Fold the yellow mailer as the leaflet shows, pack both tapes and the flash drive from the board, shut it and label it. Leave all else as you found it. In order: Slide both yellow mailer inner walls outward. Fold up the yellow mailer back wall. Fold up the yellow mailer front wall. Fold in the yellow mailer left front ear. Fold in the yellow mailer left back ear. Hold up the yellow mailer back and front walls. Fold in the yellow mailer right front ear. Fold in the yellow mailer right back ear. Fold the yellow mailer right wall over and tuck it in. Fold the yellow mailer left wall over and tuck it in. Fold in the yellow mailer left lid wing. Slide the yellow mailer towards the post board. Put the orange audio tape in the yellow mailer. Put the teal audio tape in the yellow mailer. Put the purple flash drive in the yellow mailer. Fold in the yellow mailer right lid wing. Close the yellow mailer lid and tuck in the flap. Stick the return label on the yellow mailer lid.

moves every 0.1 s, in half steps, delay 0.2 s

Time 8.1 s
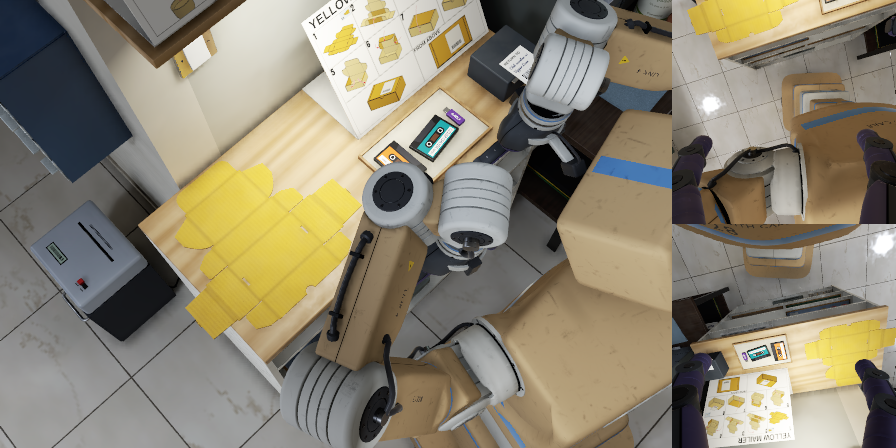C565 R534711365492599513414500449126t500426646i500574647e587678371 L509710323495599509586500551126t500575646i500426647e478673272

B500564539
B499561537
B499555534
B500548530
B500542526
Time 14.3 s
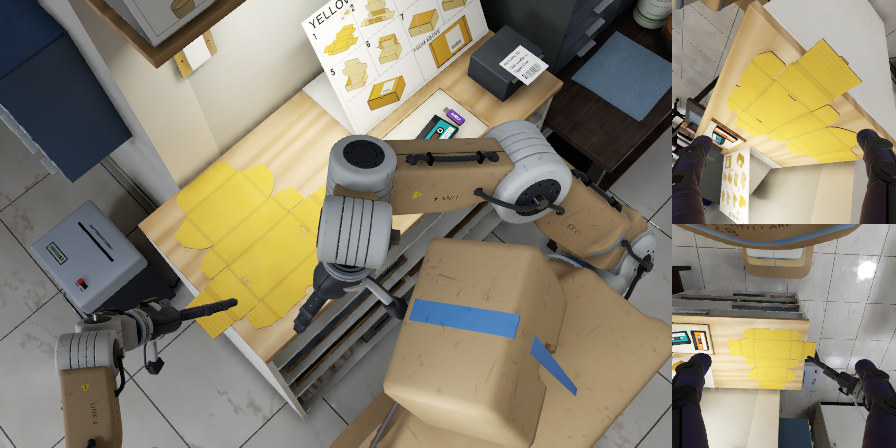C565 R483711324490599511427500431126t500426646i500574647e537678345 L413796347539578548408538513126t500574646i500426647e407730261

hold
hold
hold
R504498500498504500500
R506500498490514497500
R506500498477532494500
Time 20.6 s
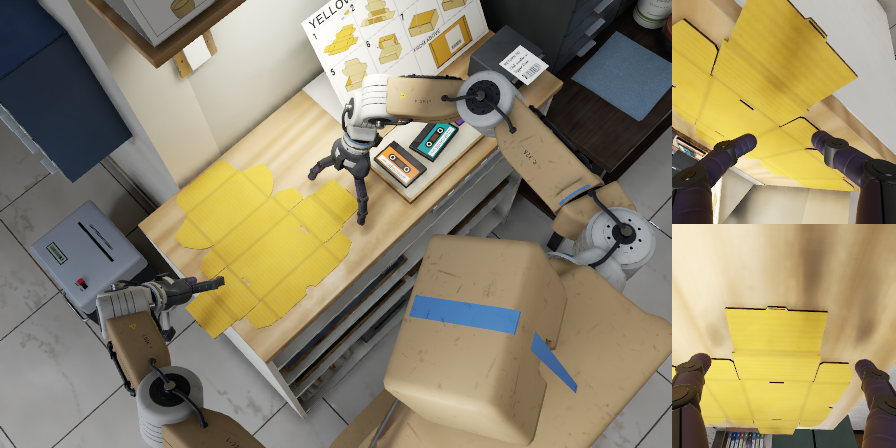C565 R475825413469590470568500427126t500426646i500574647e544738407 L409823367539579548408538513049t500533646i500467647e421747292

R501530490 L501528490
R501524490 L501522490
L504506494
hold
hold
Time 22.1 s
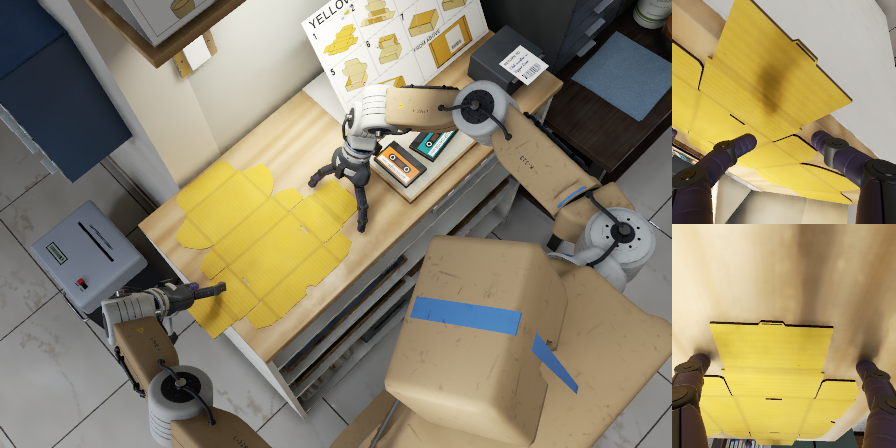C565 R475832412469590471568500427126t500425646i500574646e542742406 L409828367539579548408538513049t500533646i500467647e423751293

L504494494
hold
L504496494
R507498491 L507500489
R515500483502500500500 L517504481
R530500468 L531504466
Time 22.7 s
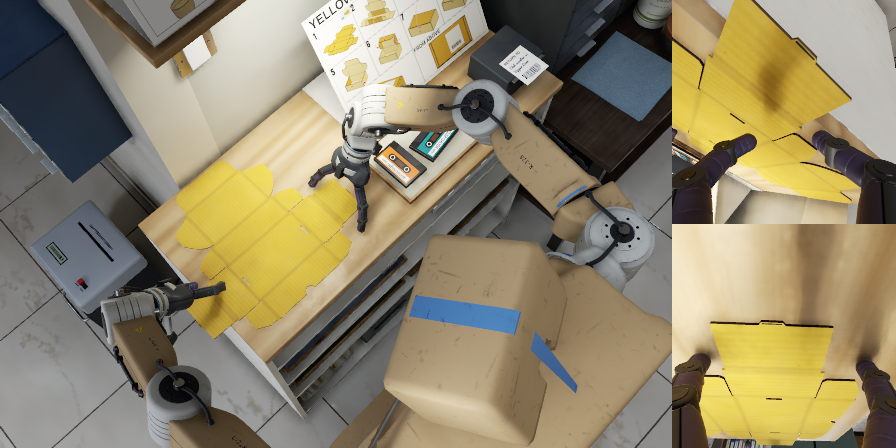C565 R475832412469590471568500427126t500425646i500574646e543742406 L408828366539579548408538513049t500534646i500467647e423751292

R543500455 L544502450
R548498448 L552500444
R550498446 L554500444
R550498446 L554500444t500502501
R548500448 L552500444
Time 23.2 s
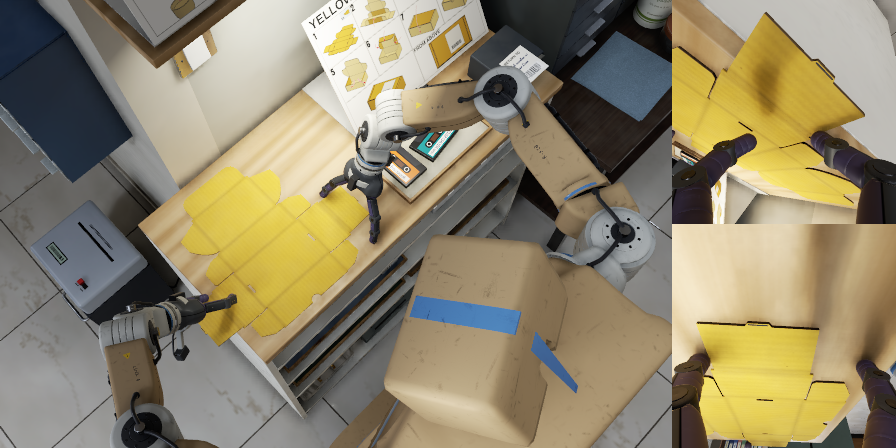C565 R484832402469591472568500427126t500425646i500574646e555741412 L417829357538579548408537513049t500533646i500467647e411750273

R548498448 L552500444
R548498448 L550500446
R548498448 L550500448
R545496452 L547498452
R522484476e510488503 L526488474
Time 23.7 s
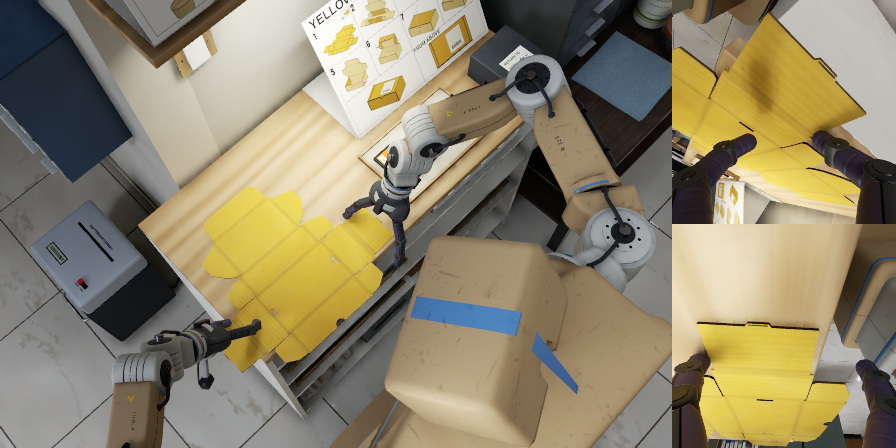C565 R496832389469591472568501427126t500425646i500574646e567741415 L429828344538579548408537513050t500534646i500467647e407751257

R504474498 L506480496
R496480504 L496482504
Lt500499499
hold
hold
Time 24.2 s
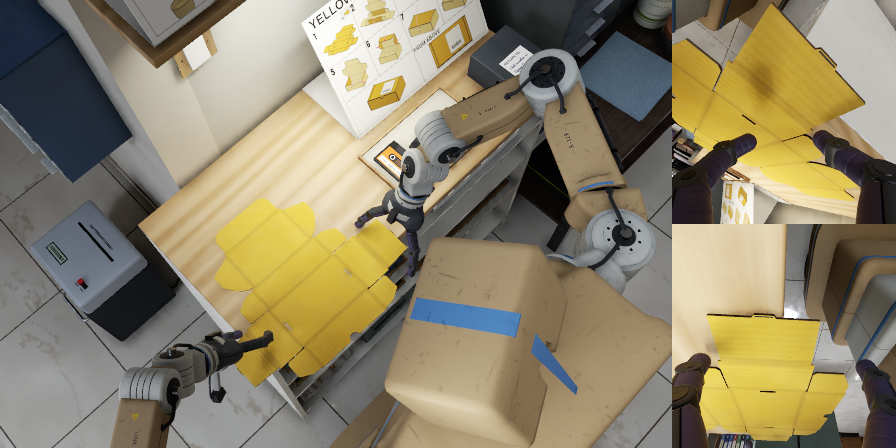C565 R500829386469591471568500427126t500425646i500574646e569739416 L433826340539579548408537513050t500534647i500467647e407751254

hold
hold
R500498500 L502498500
L500498502
R502498500 L500498502
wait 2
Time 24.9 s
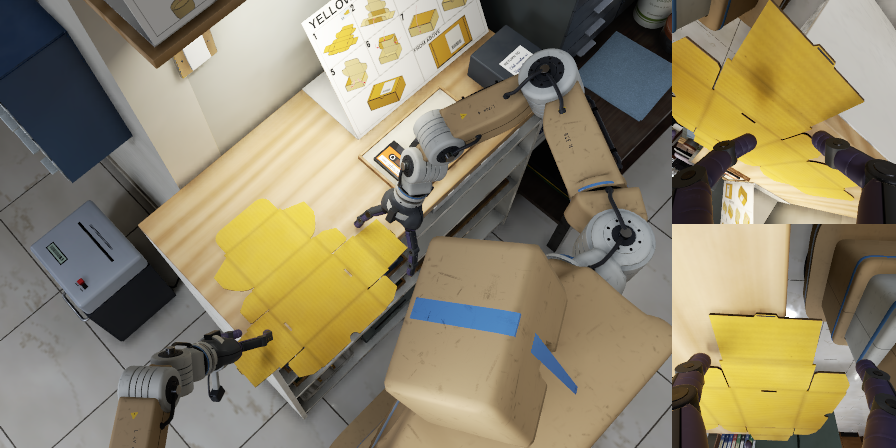C565 R499829386469591471568500427126t500425646i500574646e569739416 L433826341539579548408538513049t500533646i500467647e407751255

hold
R474474470511504511500 L491492513507498491500
R445454440524508522500 L482488527513496485500e505506508
R432450423528510526500 L478486532515494481500
R430462421528510528500 L477486534515494481500
R445494432528510526500 L477490534515494481500
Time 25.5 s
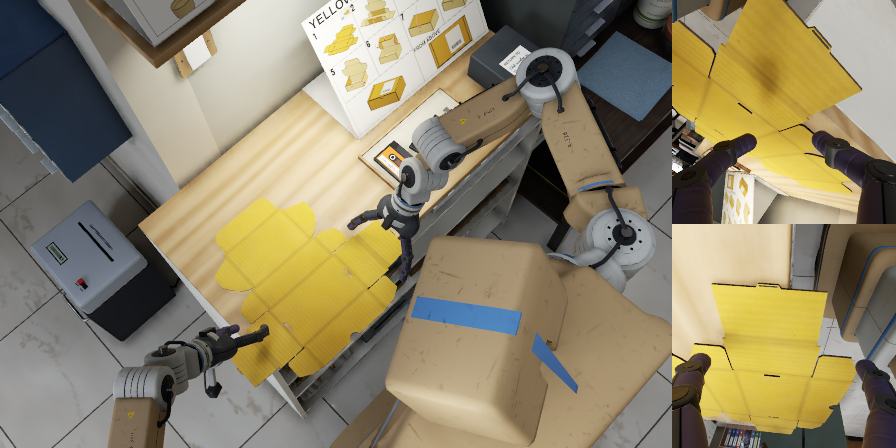C565 R492823379460590482565514425126t500425646i500574647e562737414 L430824345544573553411543514049t500533646i500467647e407752256

R460518445526508526500 L480494532515496481500
R479530465517506519500 L488510523515496481500
R495528488 L497526512515496483500
R502526502 L500522504509496489500
R502522504 L506508504
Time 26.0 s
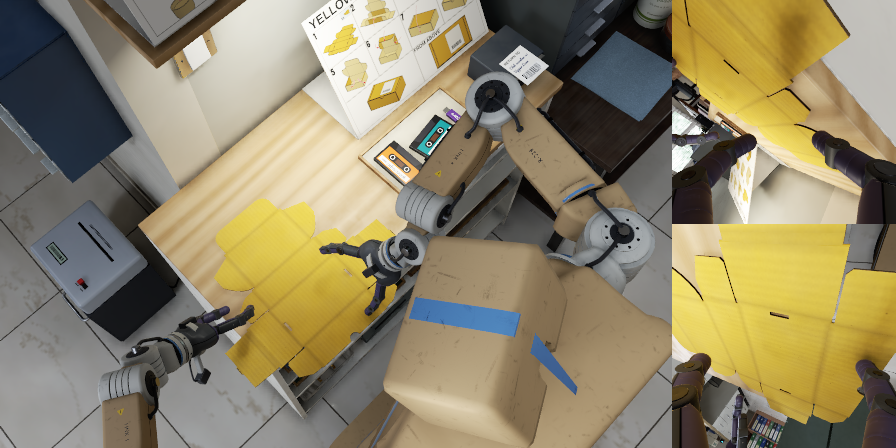C565 R480825365443582502555540427126t500425646i500574647e547744408 L425825352553557562419557517049t500533646i500467647e410759260

R502512502 L523498516
R504504500 L541496533
L551496542
L553496544
R502498500502500500500 L553496544
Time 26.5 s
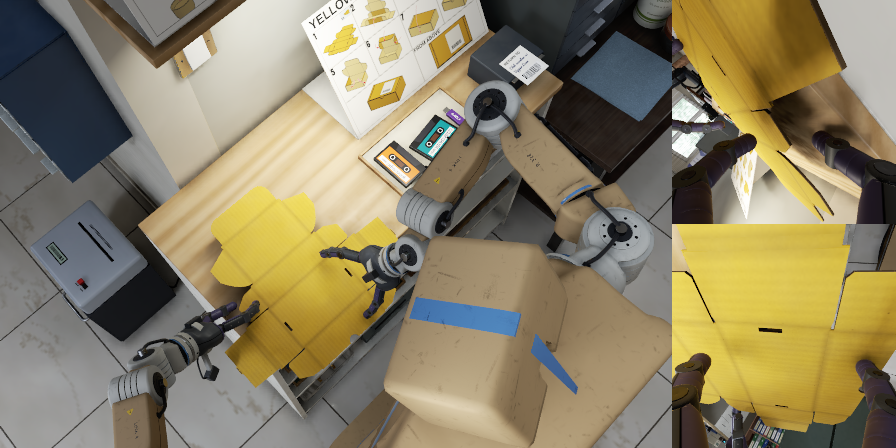C565 R480829366442582502554541427126t500425646i500574647e548748408 L430827357554554565421559517049t500533646i500467647e412762264

L549492540
L530480524
R502496494500500502500 L513470509
R500498472496498506500 L502476500
R498504450495498510500e491524491 L502488498
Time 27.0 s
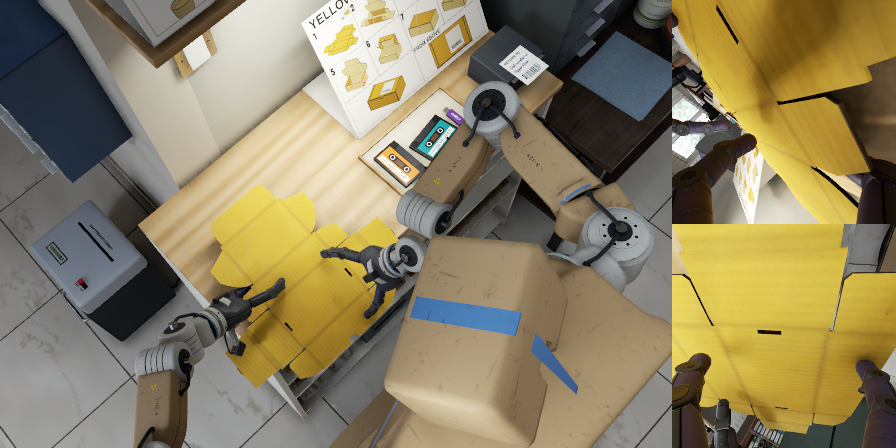C565 R480829366442582503554541427126t500425646i500574647e547748408 L440825366554554565421559517049t500533646i500467647e414763269

R496514442493498513500
R494524444493498513500 L502496498
R493538458493498515500
R492550475493498515500
R495550492
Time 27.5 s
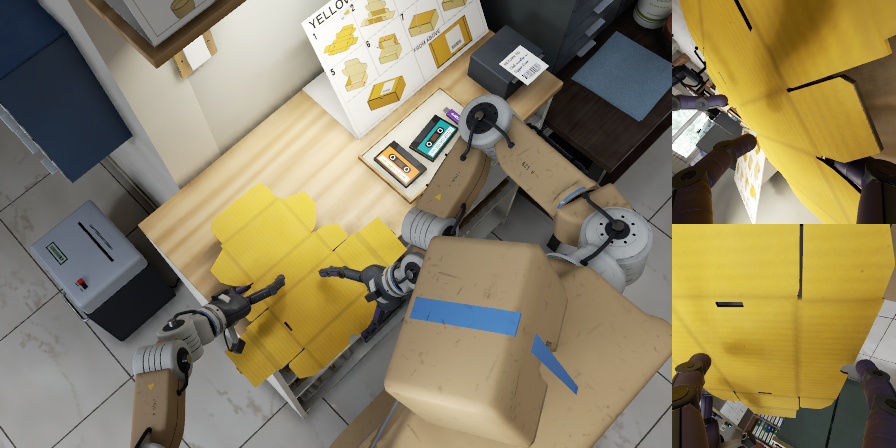C565 R478833354436576498552542426126t500425646i500574647e547759405 L440823366554554565421559517049t500533646i500467647e413762269

R500544498
R502532502t500505502 L504504498t500499500
Rt500509504 L504510498502502502500
Rt500512506 L505500492509510511500t500497500
Rt500514506 L511482485516518523500t500496500
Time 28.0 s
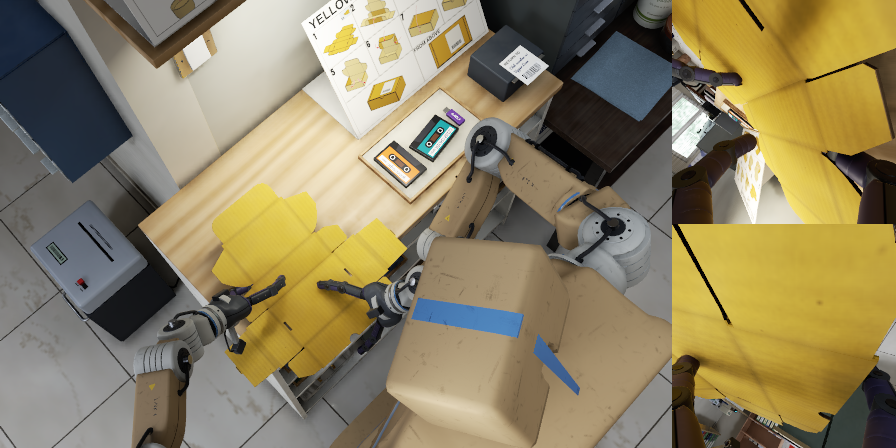C565 R477842351430572497550545426126t500417642i500574647e550767403 L441824366554554565421559517052t500536646i500467647e414763269

Rt500515506 L514472477522524528500
R502510502t500516506 L518470473524528530500t500495500
Rt500517507 L520474470524530530500
Rt500518507 L522476468525530532500t500495500
Rt500519507 L523482466525530532500e488476477
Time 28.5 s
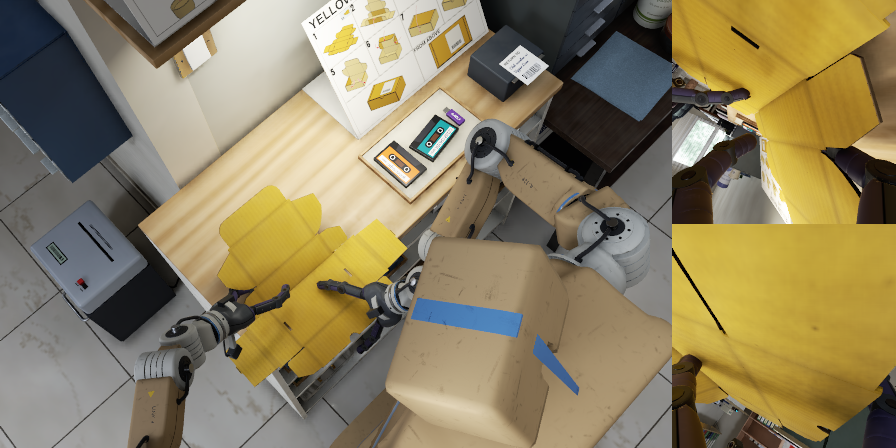C565 R477842352430571498549546426126t500420643i500574647e550767403 L443820361555554563417537541051t500535646i500467647e411759263

Rt500520507 L525486464524530530500e488476479
Rt500521507 L527490466520520527500t500495499
Rt500522507 L531494466516512523500
Rt500521507 L531504466514508521500
Rt500521507 L529512466513506519500
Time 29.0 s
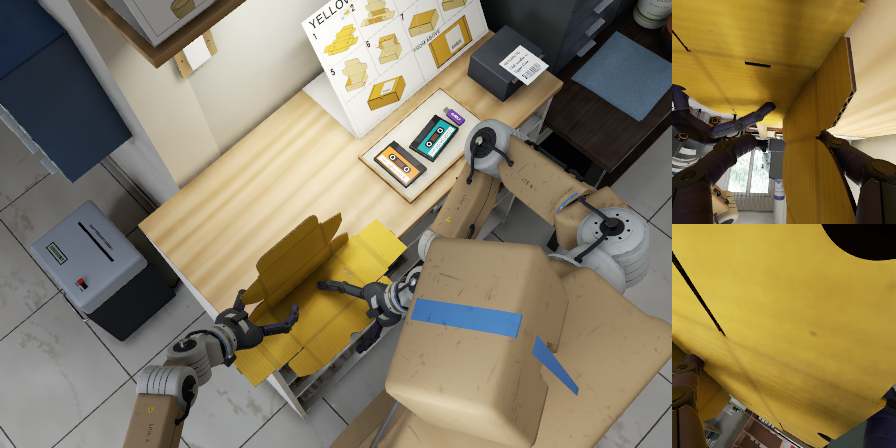C565 R477842352430571498549546426126t500422644i500574647e550767403 L449817353555555563422505563050t500534647i500467647e408755256

R504512498494498494500t500522507 L526516470511504517500t500496499
L522518474509504515500
Rt500522507 L516518479507504512500
R506514498t500523507 L513516483507502510500
Lt500497499
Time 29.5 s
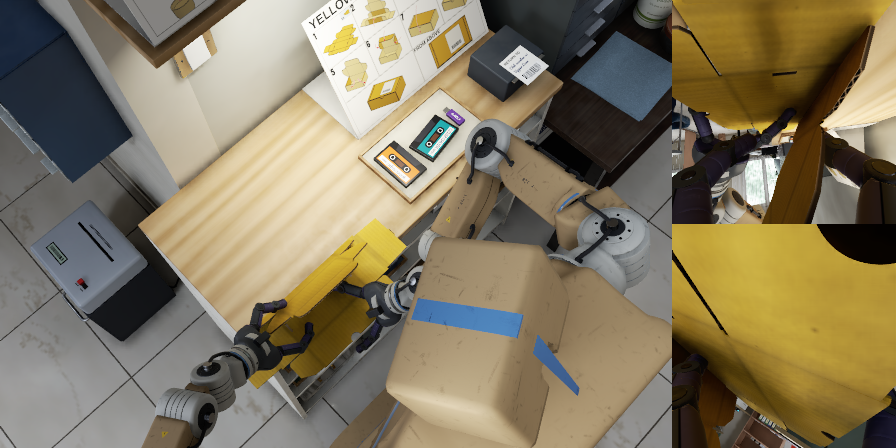C565 R477841352429571499548547426126t500423645i500574647e550767403 L455821346549557566426486566049t500533646i500467647e408757250

Rt500523507 L502502496
Rt500524507 L491490511
L478482524
L467482537t500499499
Rt500525506 L463488543
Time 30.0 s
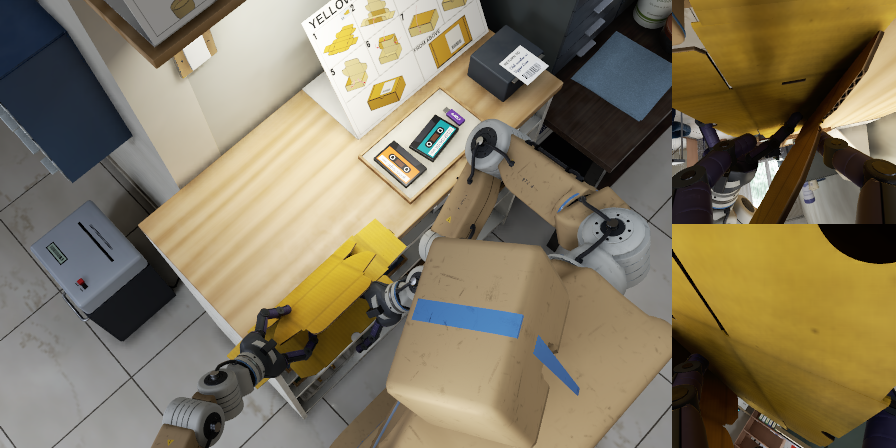C565 R477841352429571499548547426126t500424646i500574647e550767403 L455821346547556568427482566047t500531646i500467647e408757250

L463498543
L464506533500500502500t500501500
Rt500525506 L454506496498498506500t500501501
L445498458497496512500t500502501
L449492432497494514500e489470437
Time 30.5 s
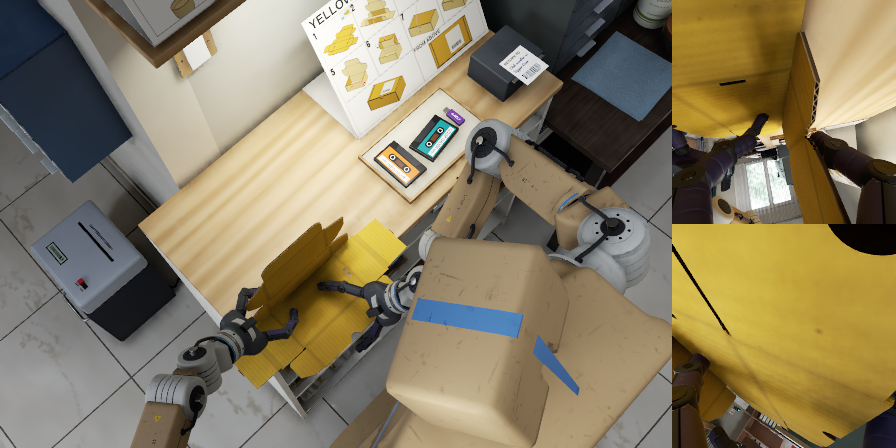C565 R477841353429571499548547426126t500425646i500574647e550767403 L445821355548557567428482567047t500531645i500467647e408756256

L466490424499494516500e493470430
L504492423499494516500
L537494433497494514500
Rt500525507 L537496457
hold
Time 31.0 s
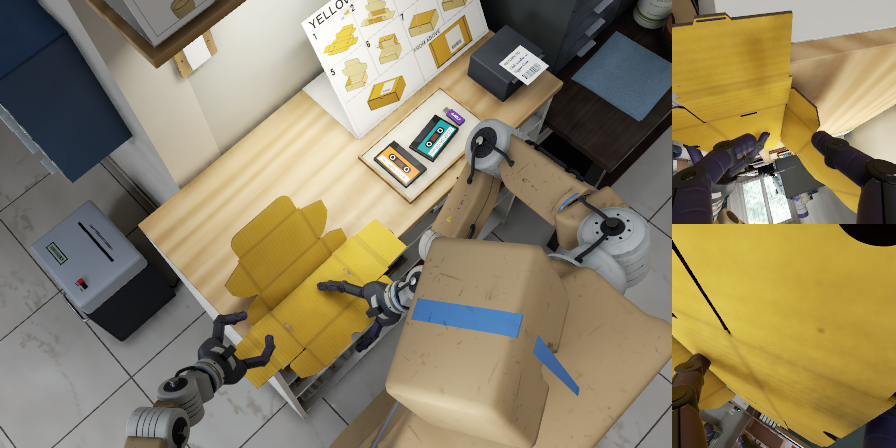C565 R477841353429571499548547426126t500425646i500574647e550767403 L438820338536564568427473563049t500533646i500467647e407750238

hold
hold
hold
hold
R510506495482492479500t500526506e491470511 L547500484499496510500
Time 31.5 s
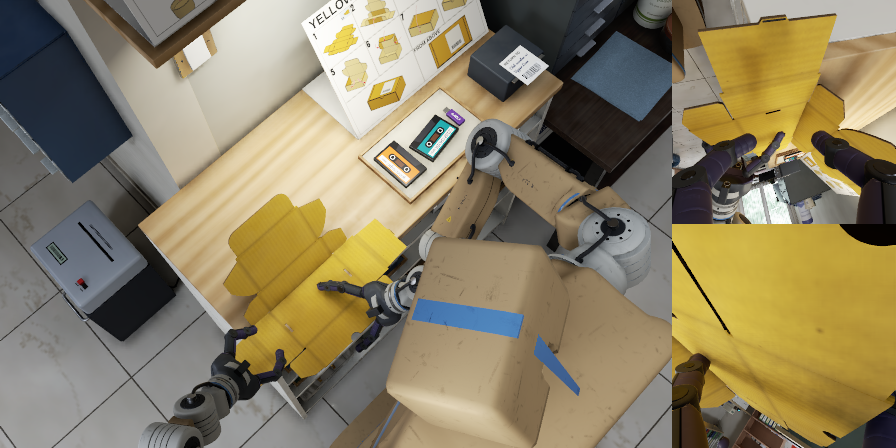C565 R477841353429571499548547426126t500425646i500574647e550767403 L441819334534565568427473563049t500533646i500467647e407750237

R514496495473488466500e481444515 L592504471498492522500
R516488499469486458500 L618504465498488526500
R516488499468484454500 L614506473498488526500
R516488501468484454500 L612518497498488526500
R516490501468484454500 L600528524500488526500e538586629
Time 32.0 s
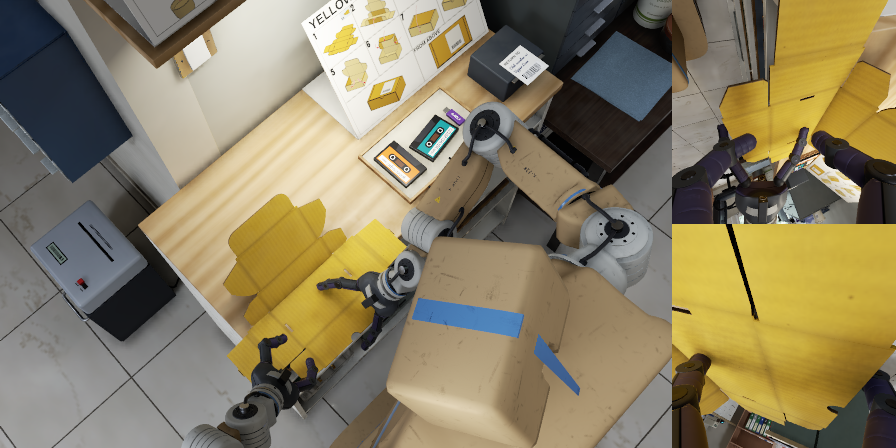C565 R478837353445582484560526424126t500425646i500574647e547755406 L461821329518570569428462558049t500533646i500467647e408757242

R514496501473486460500 L570536529500490520500e549588589
R514502499475490468500 L538538521499492516500e550586524
R514506497478492470500 L521540514501494512500e552584496
R514506497478492470500 L515542513501494512500e551568512
R514510495482494475500 L500530520501496510500e533540508
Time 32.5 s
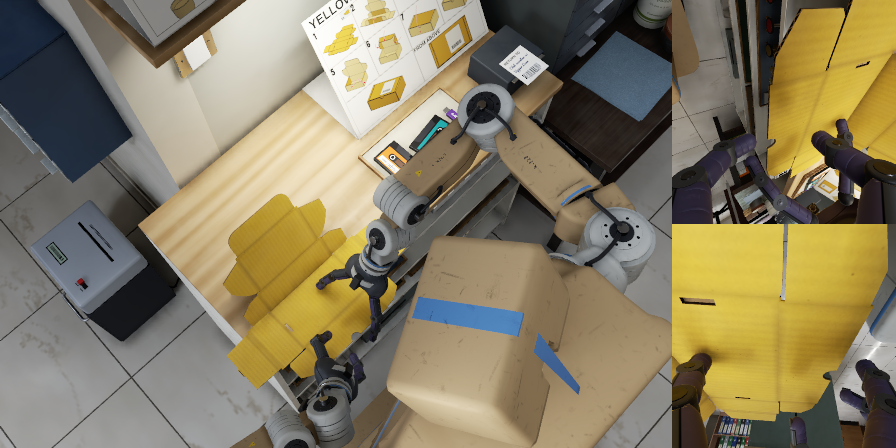C565 R479831354465588467569501428126t500426646i500574647e544746406 L477830334501573569431451553049t500533646i500467647e420779258

R514516493485496481500t500525506 L478510532e511516485
L467498535e500506474
L472490522e501504482
L485480509e504502494
L500472504e508506503
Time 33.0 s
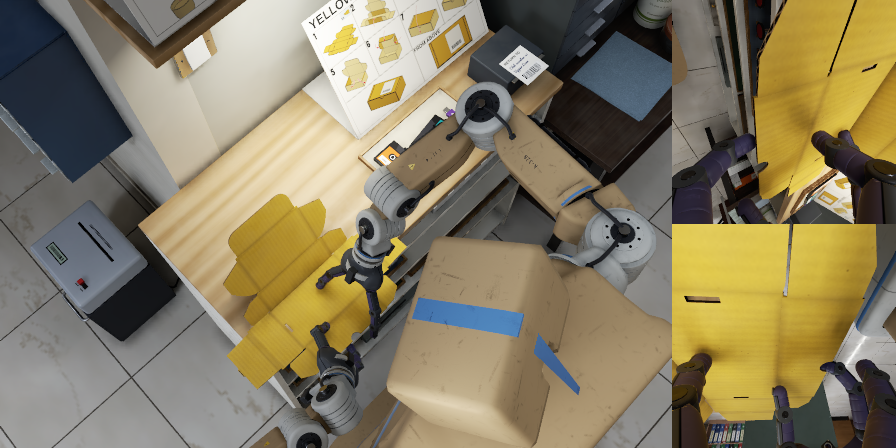C565 R479830354470588463570494429126t500426646i500574647e543744406 L473834340497573569432448552049t500533646i500467647e424785256

L504472500498502498500e519514513
Rt500524506 L502470502496502496500e525516536
L492474505491502493500e519502561
L489474509487502491500i500503499e500474576
Rt500523506 L481474517479504486500i500505499e476442576
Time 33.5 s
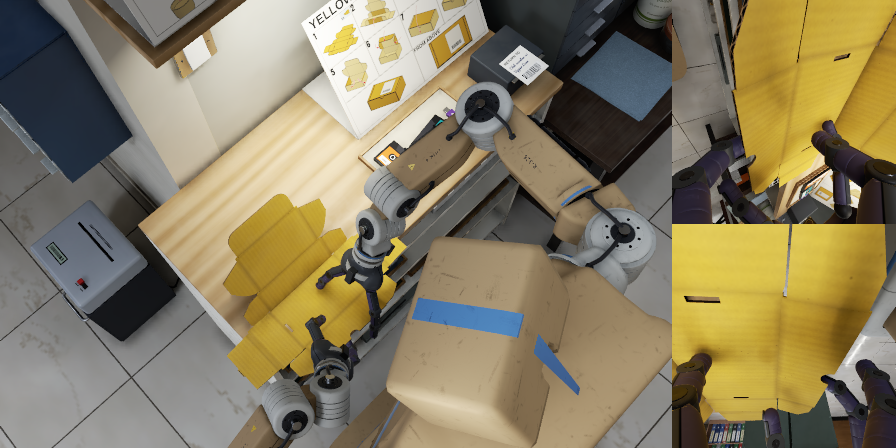C565 R479830354470588464570495429126t500426646i500574647e543744406 L473826342500574567432451554052t500533646i500464647e428787262

L476470526472508480500e461418567
L468472532470508478500i500509499e458416549
Rt500523506 L467474537477508482500i500511498e466426533
L467480537485504487500i500513498e475440520
Rt500522506 L467486537i500514498e481456511
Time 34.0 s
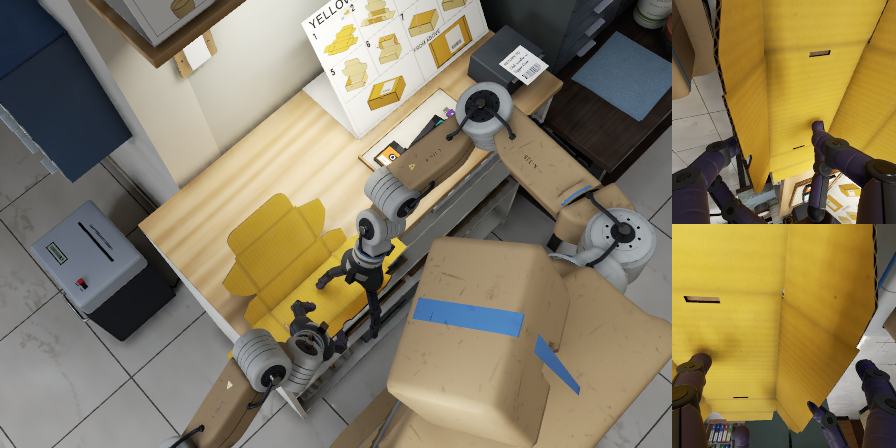C565 R480830354470588463570494429126t500426646i500574647e543744406 L467821347515585551429473565056t500533646i500460647e420771275

L470494530504500504500i500514498e490478503
Rt500522506 L474498524511498509500i500514498
R514520493t500521506 L479502520513496509500i500514498
L483506517511496507500i500513498
L489508513506498506500i500512498
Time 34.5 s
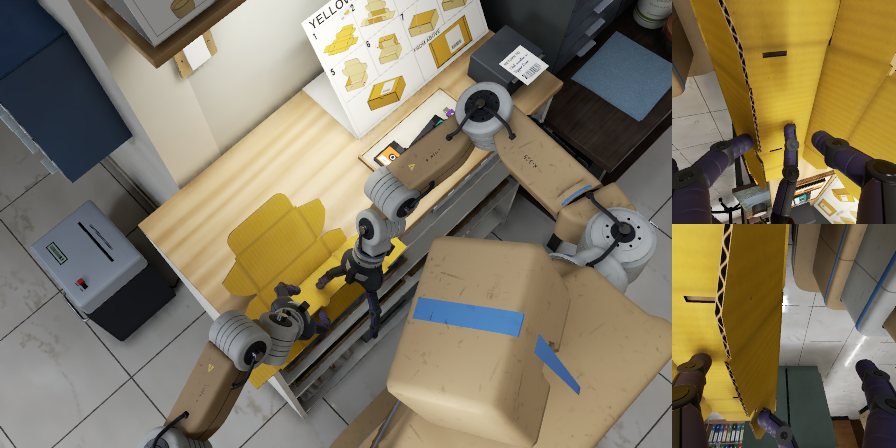C565 R480830354470588463570494429126t500426646i500574647e543744406 L460820354514584553429471564050t500533646i500466646e418766276

Rt500521506 L492506507
L502498496500500500500
Rt500520506 L511490487496502498500i500508499
L522488476492504495500
L529490466491504491500t500496500i500503500e492484503
